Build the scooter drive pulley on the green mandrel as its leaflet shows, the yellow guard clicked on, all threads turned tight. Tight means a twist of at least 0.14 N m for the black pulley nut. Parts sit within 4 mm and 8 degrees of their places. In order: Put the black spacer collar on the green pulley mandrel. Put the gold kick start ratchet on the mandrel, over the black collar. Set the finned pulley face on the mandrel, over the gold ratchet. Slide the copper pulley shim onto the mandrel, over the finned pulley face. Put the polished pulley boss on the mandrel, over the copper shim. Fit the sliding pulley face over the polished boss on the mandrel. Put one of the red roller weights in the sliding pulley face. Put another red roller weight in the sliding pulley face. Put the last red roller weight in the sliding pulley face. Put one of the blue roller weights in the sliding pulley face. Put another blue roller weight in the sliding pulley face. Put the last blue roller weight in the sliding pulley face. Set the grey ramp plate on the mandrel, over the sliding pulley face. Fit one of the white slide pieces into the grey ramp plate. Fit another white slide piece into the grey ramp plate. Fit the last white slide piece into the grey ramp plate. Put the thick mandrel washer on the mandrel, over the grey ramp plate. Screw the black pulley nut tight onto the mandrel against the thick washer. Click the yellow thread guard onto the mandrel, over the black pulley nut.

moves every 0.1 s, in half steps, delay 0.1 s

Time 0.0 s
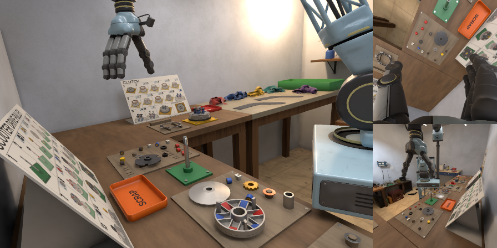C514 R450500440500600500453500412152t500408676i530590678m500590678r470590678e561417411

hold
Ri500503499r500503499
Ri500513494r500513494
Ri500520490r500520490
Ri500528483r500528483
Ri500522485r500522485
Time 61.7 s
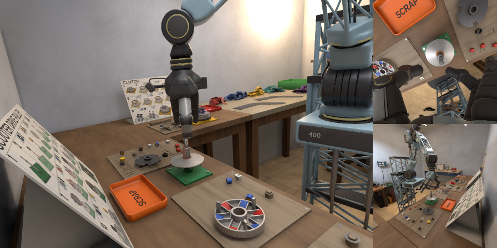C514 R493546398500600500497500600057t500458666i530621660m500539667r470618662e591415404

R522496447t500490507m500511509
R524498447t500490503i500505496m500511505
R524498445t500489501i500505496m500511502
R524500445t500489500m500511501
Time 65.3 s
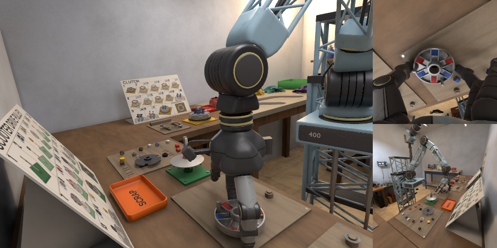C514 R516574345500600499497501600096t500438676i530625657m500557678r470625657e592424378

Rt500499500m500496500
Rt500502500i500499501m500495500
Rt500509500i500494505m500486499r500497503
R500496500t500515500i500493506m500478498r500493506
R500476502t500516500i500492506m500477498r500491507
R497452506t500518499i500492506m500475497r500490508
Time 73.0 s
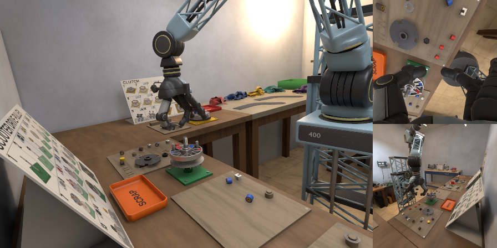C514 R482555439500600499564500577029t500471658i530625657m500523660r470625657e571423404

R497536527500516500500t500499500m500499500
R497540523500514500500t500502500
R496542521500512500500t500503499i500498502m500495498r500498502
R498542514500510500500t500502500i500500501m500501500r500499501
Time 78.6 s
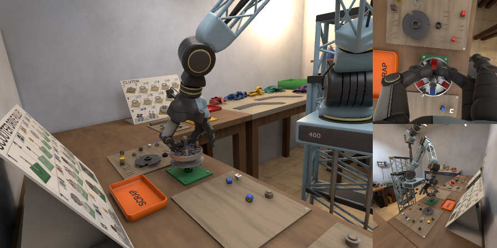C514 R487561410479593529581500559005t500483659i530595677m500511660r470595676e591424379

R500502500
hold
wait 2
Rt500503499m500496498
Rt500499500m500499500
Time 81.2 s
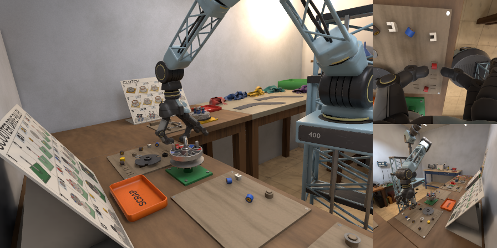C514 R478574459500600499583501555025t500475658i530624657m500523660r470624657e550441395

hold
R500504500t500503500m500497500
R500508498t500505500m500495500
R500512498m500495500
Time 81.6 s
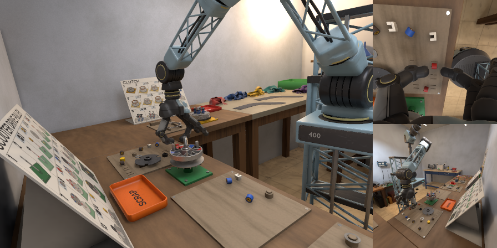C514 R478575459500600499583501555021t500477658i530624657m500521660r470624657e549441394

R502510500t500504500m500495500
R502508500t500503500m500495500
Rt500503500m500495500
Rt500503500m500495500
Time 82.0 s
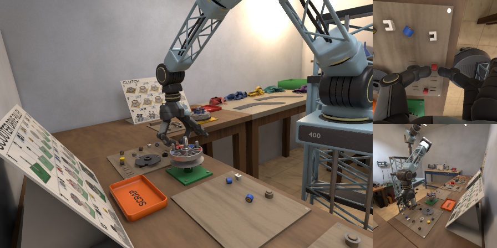C514 R479577458500600499583501555011t500481658i530624657m500515660r470624657e549442394

R500500502t500504500m500495500
Rt500504500m500495500
Rt500504500m500495500
Rt500501499i500500501m500497498
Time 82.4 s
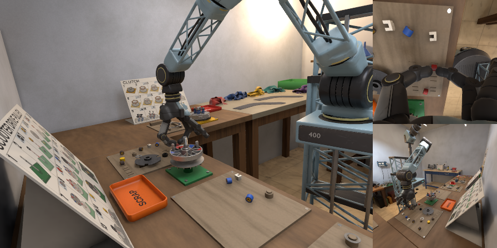C514 R479577459500600499583501555005t500483659i530624657m500512661r470624657e549442395

Rt500502497i500496504m500494496r500495504
Rt500504496i500493506m500492494r500493506
R500498500i500493506r500492506
R500482500t500506497i500492506m500492496r500492506
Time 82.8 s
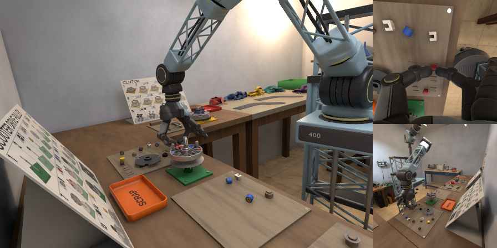C514 R479577459500600499583501555005t500482658i530619662m500511660r470618662e549442395

R500462498i500492506r500492506
R501432494502496500500i500492506r500492505
R502410486502486502500i500492505r500492505
R504396467504466504500i500492505r500492505
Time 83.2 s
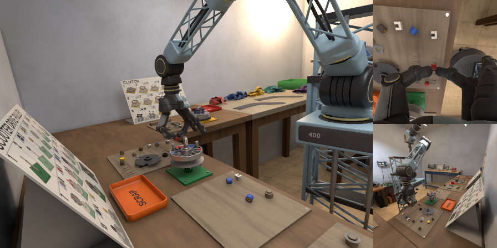C514 R479564457499600500581501559005t500482658i530610669m500511660r470608669e556436394

R508396449507446505500i500493504r500492505
R508408433509434507500i500492504r500492505
R510424428507428509500r500491504
R512440428505424511500i500494503
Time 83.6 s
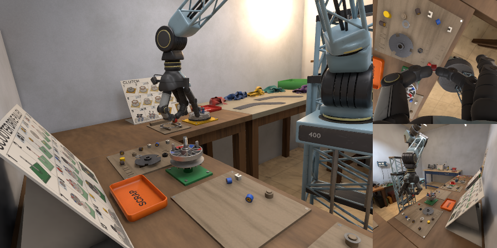C514 R481544445492600504547500588005t500482658i530600674m500511660r470599674e578422397

R512448428503424512500i500494503r500496502
R510456428501424512500
R510466428499424512500
R510472430498426514500
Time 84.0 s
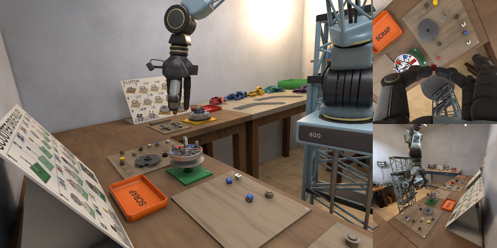C514 R483535430482598498492500600005t500482658i530595676m500511660r470595676e595412409

R512478430495426513500
R510486430493426513500
R508496433493428511500
R507506437491432509500
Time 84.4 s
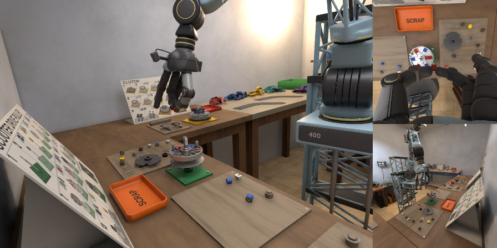C514 R485532416477596486447500585005t500482658i530595677m500511660r470595676e601409417

R505516441491436507500
R506540445489440507500
R507572451489446505500e440520471
R502596466492462503500
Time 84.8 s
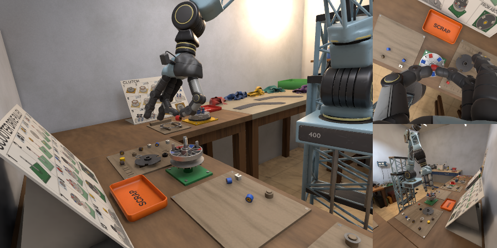C514 R487539402483593469412500548005t500482658i530595677m500511660r470595676e594411416

R500602484496482500500
R502584498
R502558502
R500534502
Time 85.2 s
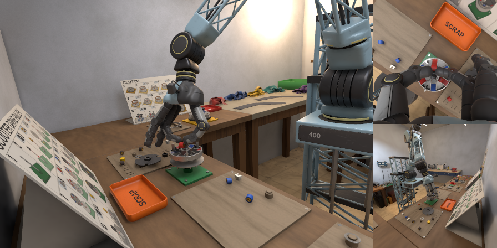C514 R487557400485593466409500540005t500482658i530595677m500511660r470595676e583416411

R500514502
hold
hold
hold
R498502502
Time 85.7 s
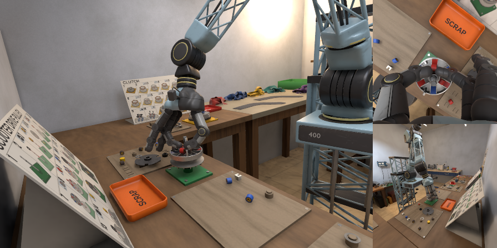C514 R487559400485593465409500541005t500482658i530595677m500511660r470595676e581417410

R498504504
R498508502
R500512500
R500512500
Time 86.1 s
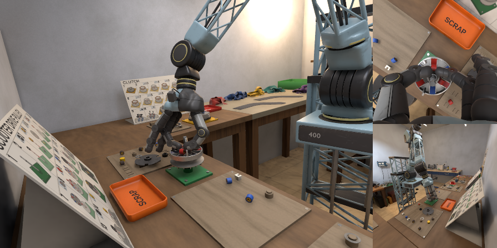C514 R486560400485593466409501541005t500482658i530595677m500511660r470595676e580417410

hold
R500502500
R500502500
hold
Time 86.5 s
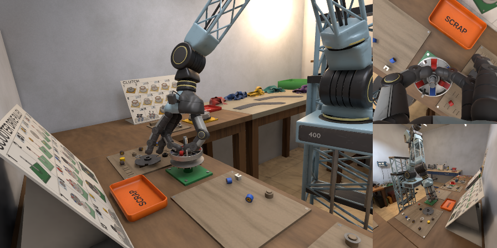C514 R486561400485593466409501541005t500482658i530595677m500511660r470595676e579418410

hold
Rt500503499m500496498
Rt500500499m500499500
R500498500t500499500m500501500
R500494500
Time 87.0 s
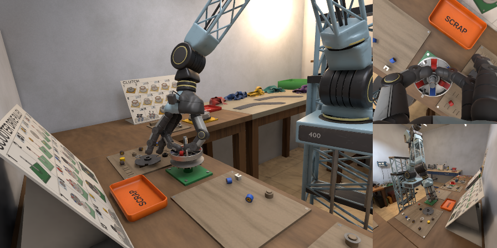C514 R486561400485593466409501541006t500482658i530595677m500511661r470595676e579418410

R500478500500500502500t500498500m500502500
R500458500t500496500i500511494m500506500r500511494
R500428502t500494500i500517491m500509500r500517491
R499408512504494500500t500492500i500517490m500510500r500520488
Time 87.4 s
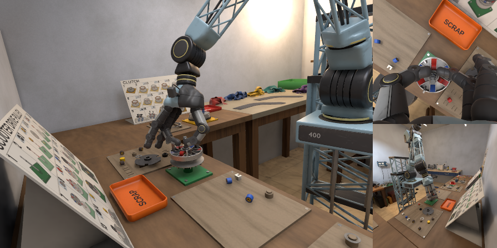C514 R486552401484593466409500541014t500479658i530603672m500516660r470604672e586415413

R497418547514474498500t500495500i500516489r500516489
R496448585526454499500t500498500i500514490r500512490
R492498608534442500500i500511491r500509493
R494540611537440504500r500506495e458516485
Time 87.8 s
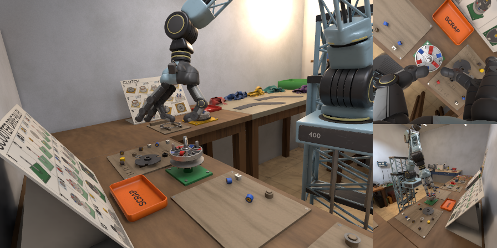C514 R486541413490596475402495519025t500474658i530620661m500523661r470620661e590413416

R495578599533446506500i500503497
R498598585527456507500
R501608566519466506500r500502498
R501608544515476506500r500504496
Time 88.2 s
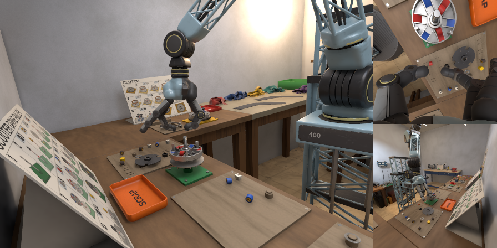C514 R485560434491599493403490479025t500475658i530624657m500523661r470622660e577418414

R501592524509488505500r500504496
R501566510504496504500
R502536504502498502500r500504496
hold
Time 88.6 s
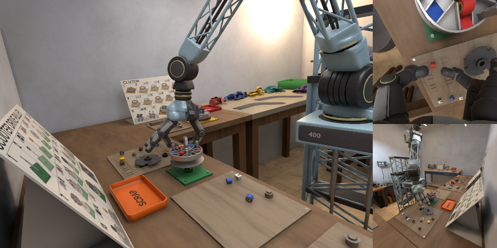C514 R484574437489599496404489473025t500475658i530624657m500523661r470622660e569422413

hold
R500500502
Rt500502500m500498500r500503497
R500504500t500505500m500494500
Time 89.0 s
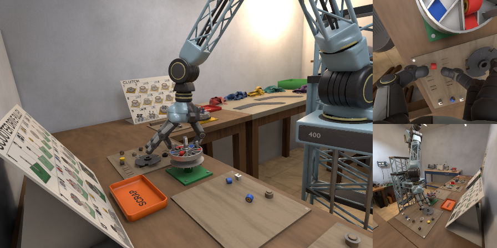C514 R485574438489599497404488473025t500475658i530624657m500523661r470622660e568422413

R500508500
R500512500t500504500m500494500
R500510500t500503500m500494499
R500506500t500503500m500494500
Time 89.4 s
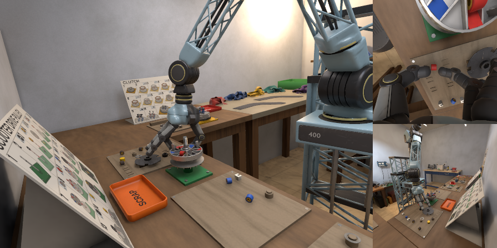C514 R485576438489599497404489473013t500479658i530624657m500516660r470621660e566423413

R500504500t500504500m500494500
Rt500504500m500495500
Rt500504500m500494500
Rt500500499m500498499
